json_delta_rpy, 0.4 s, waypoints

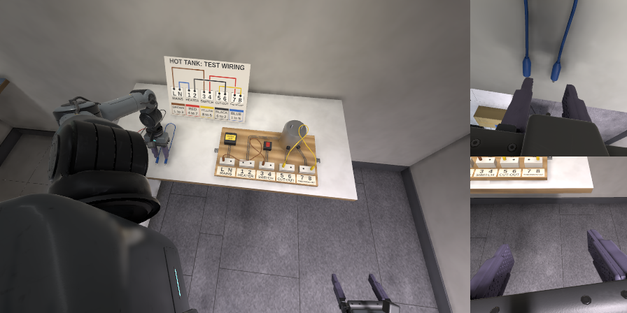R 494 -101 1062, 33 68 -65, 94 -32 14, 94. L -4 605 896, -15 -32 -94, 90 -43 0, 40. Base. Head 71 63. Camera 181 60 1770, 15 43 -89, 95 -33 0

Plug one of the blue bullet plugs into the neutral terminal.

{"right": {"position": {"x": 0.1, "y": 0.2, "z": -0.1}}, "left": {"position": {"x": 7.4, "y": -4.4, "z": -29.2}, "rotation": {"roll": -5.8, "pitch": 2.8, "yaw": 2.2}, "grip": 0.25}, "base": {"forward": 0.0, "left": -0.1, "turn_left": 0.0}, "head": {"pan": -0.1, "tilt": 0.0}}
